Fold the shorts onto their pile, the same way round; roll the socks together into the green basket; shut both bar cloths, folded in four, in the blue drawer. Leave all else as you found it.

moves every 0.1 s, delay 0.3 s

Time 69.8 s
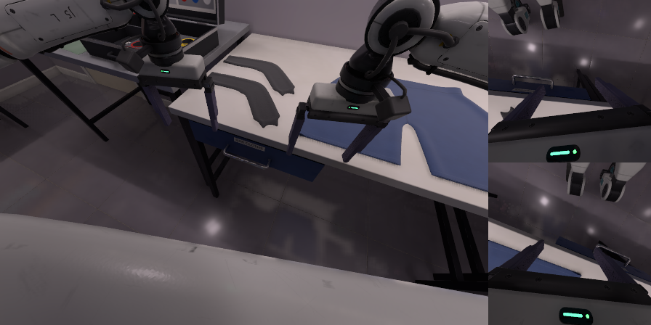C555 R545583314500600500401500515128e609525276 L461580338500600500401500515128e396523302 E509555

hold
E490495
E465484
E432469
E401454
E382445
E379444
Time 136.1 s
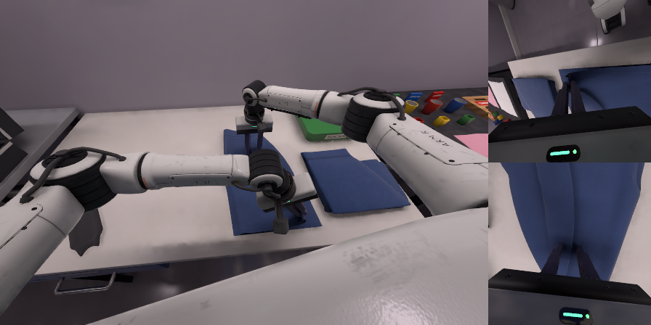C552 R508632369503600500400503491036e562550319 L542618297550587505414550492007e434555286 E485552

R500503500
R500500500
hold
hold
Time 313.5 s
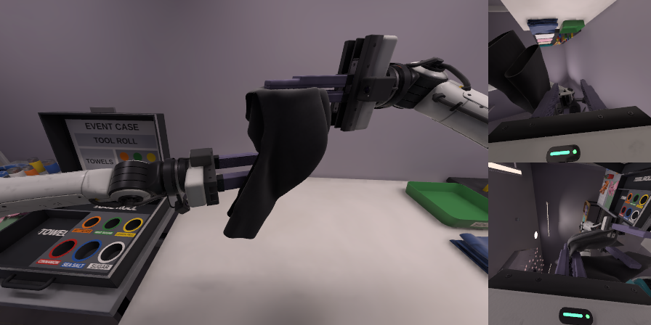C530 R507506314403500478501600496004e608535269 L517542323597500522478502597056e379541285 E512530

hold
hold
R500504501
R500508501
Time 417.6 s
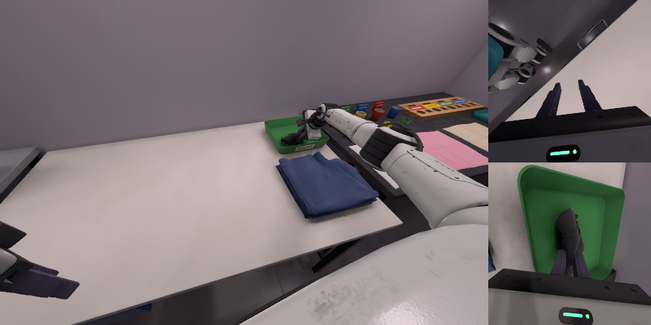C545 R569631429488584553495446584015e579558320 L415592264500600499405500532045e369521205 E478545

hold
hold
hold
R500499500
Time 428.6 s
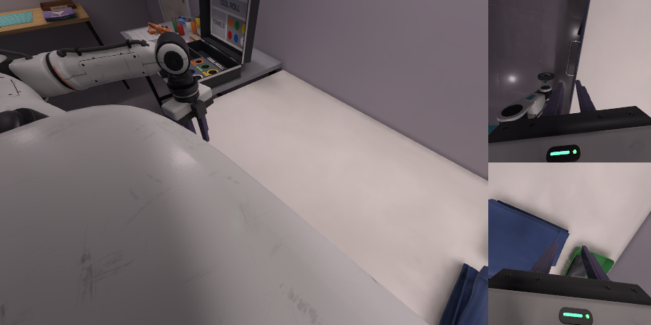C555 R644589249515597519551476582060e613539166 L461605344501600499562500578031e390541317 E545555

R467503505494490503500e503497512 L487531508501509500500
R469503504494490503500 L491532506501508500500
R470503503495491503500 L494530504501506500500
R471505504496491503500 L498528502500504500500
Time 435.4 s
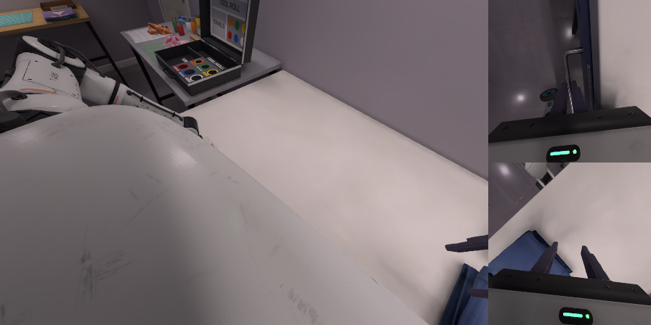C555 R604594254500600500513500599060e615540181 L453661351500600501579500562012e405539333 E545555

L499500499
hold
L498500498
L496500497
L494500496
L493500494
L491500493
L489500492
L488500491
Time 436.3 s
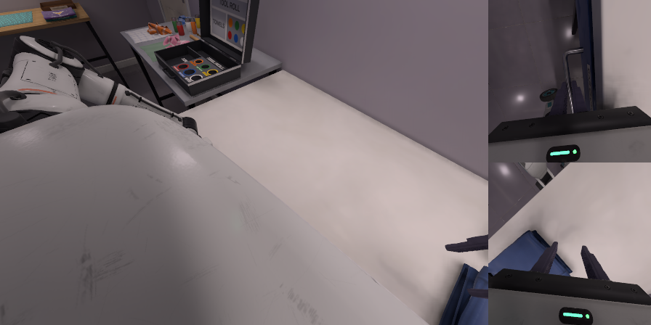C555 R604594254500600500513500599060e615540181 L452661351500600501579499562012e404538332 E545555

L487500490
L485500489499501501500
L485500489
L485500489
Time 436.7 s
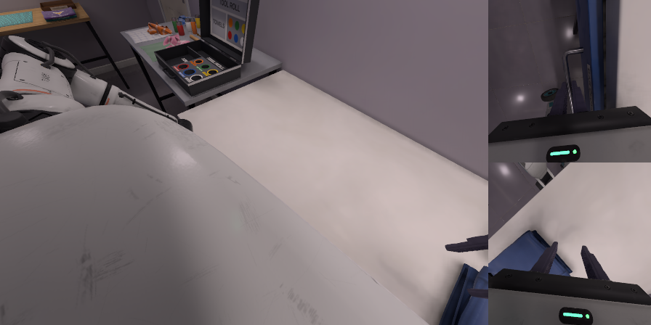C555 R604594254500600500513500599060e615540181 L449661348501600501579499561012e401538330 E545555

L485500490
L485500489
L485500490
L485500490
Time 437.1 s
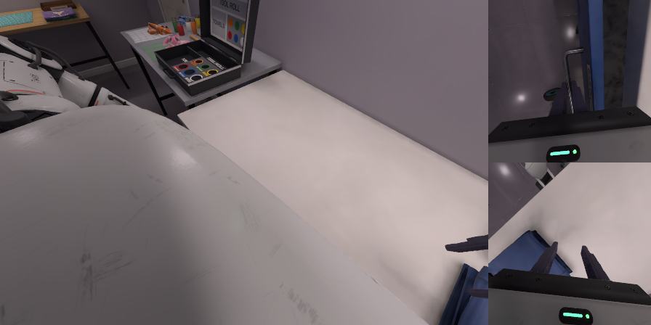C555 R604594254500600500513500599060e615540181 L444661344500600501579499561012e398536327 E545555

L485500490
L484500489500501502500
L484500489
L484500490
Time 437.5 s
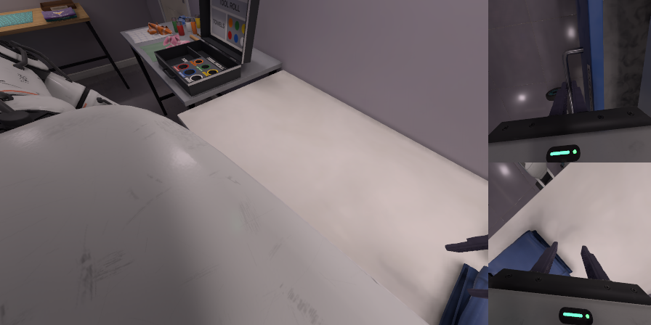C555 R604594254500600500513500599060e615540181 L438661340501600501579499561012e395535323 E545555

L485500490
L484500490
L484500490
L484500490
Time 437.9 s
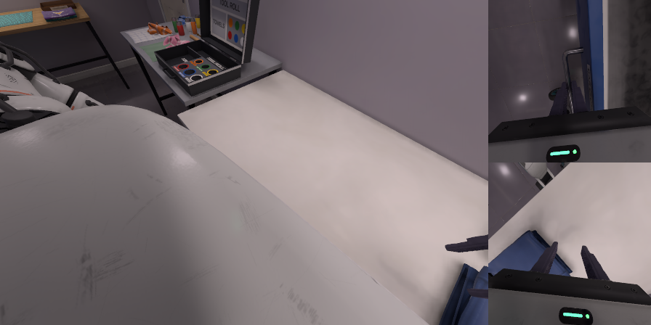C555 R604594254500600500513500599060e615540181 L433661336500600501579499561012e392533320 E545555

L485500490
L484500490
L484500490
L484500490
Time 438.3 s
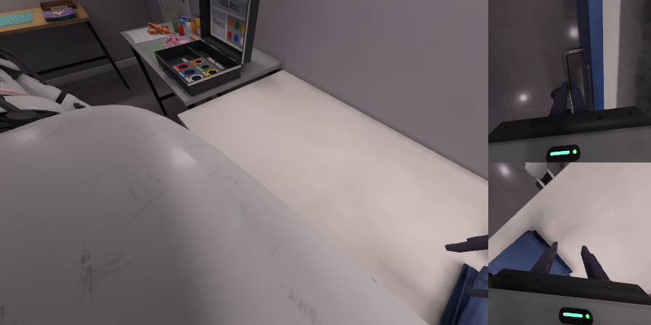C555 R604594254500600500513500599060e615540181 L428661332500600501579499561012e389531317 E545555

L484500490500500502500
L484500490
L484500490
L484500490
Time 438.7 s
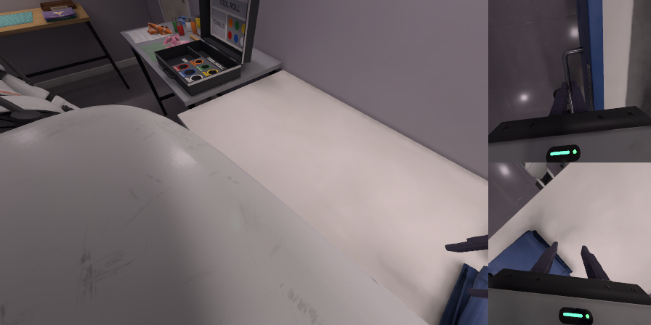C555 R604594254500600500513500599060e615540181 L423661328500600501579499561012e387529314 E545555

L486500492
L488500494
L490500495
L492500497
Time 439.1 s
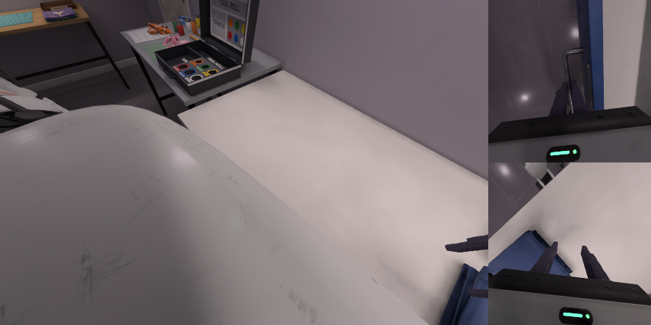C555 R604594254500600500513500599060e615540181 L418661325500600501579500562012e386527311 E545555

L494500498
hold
hold
hold
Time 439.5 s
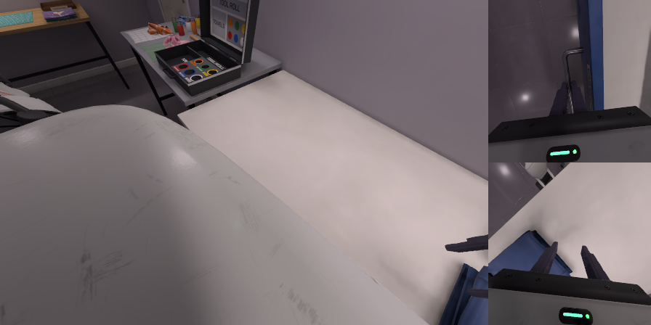C555 R604594254500600500513500599060e615540181 L415661322500600501579500562012e385526310 E545555

L494500498
L492500497
L491500496
L491500496
L491500496
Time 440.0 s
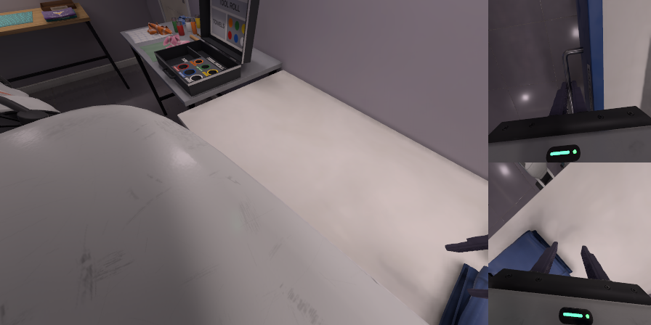C555 R604594254500600500513500599060e615540181 L415661322500600501579500562012e385526310 E545555

L491500496
L491500496
L490500496
L490500496
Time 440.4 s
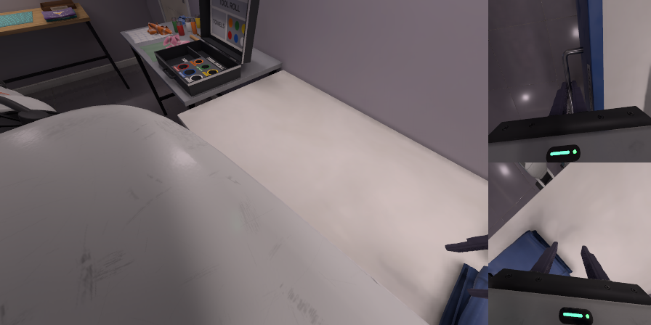C555 R604594254500600500513500599060e615540181 L413661320500600501579500562012e385525309 E545555

L491500496
L491500496
L491500496499500501500
L491500496
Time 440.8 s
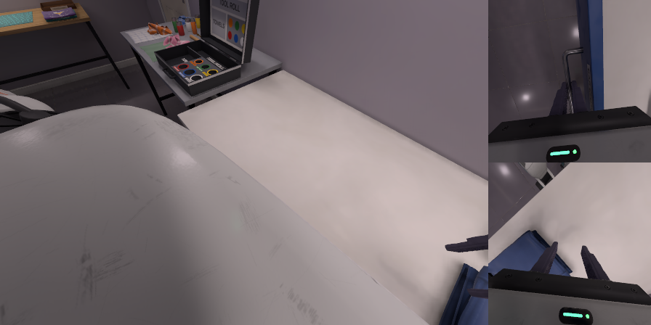C555 R604594254500600500513500599060e615540181 L411661319500600501579500562012e384524308 E545555

L492500497
L491500496
L491500496
L491500496
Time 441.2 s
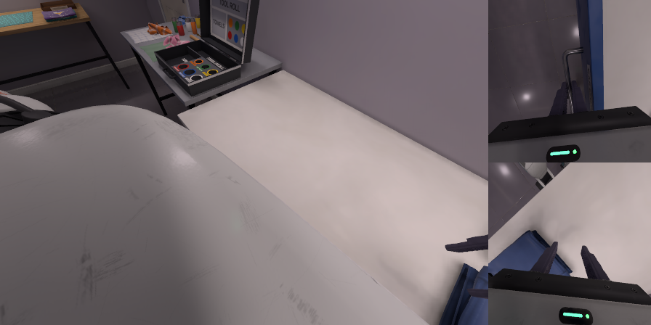C555 R604594254500600500513500599060e615540181 L408661317500600500579500562012e384524307 E545555

L491500496
L491500496
L491499496
L491499496
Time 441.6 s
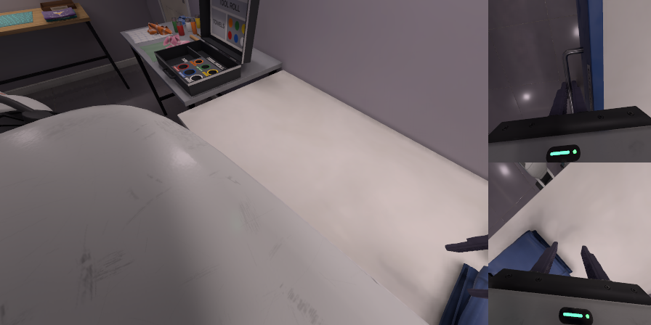C555 R604594254500600500513500599060e615540181 L407661316500600500579500562012e384523306 E545555

L491499496
L491499496
L491499496
L491499496
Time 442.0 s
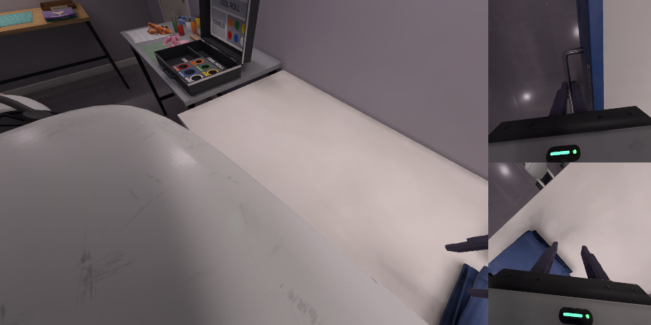C555 R604594254500600500513500599060e615540181 L405661314500600500579500562012e383522305 E545555

L491499497
L491499496
L491499496
L491499496
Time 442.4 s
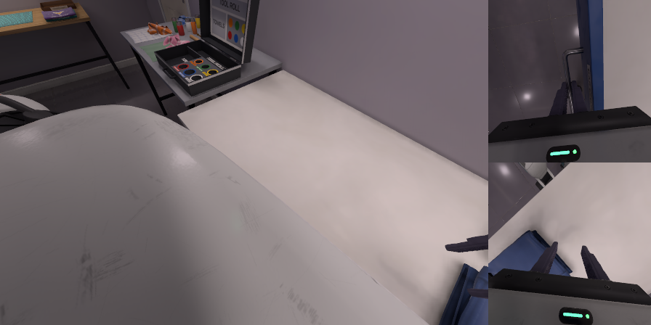C555 R604594254500600500513500599060e615540181 L403661313500600500579500562012e383522304 E545555

L491499496
L491499496
L491499497
L491499497
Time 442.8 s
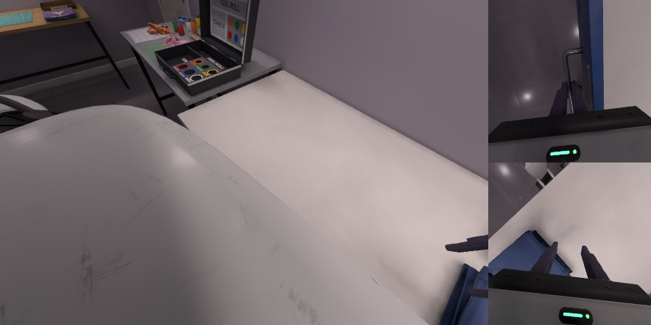C555 R604594254500600500513500599060e615540181 L400661311500600500579500562012e383521303 E545555

L491499496
L491499496
L491499496
L491499496499500501500
